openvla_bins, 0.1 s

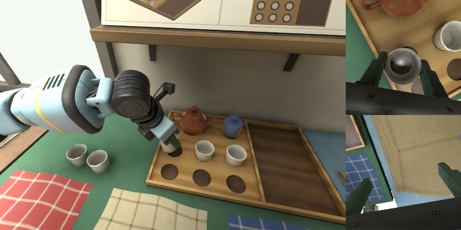R 522 106 153, 0 76 65, 98 13 -15, 110. L -10 68 468, 33 52 79, 64 49 -59, 54. Base. Head 12 40. Camera 1205, 0 -76 -64

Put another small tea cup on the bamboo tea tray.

128 128 128 128 128 128 255 130 130 129 128 128 128 119 128 128 128 128 128
